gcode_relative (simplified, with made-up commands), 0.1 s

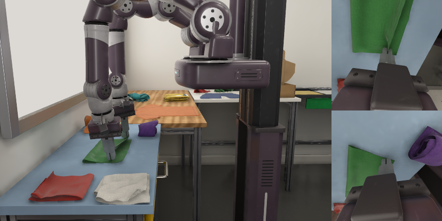R 355 -101 826, -10 0 -99, -82 -57 8, 2. L 366 136 825, -9 -19 -98, -100 -1 9, 2. Base. Camera 183 993 1136, 0 -98 -19, -100 0 -1

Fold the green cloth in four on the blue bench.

T1 G91 G1 X-0.5 Y0.1 Z-0.1 A0.0 B-0.2 C0.0 S2.9
T2 G91 G1 X0.0 Y0.0 Z0.0 A0.0 B0.0 C0.0 S3.0
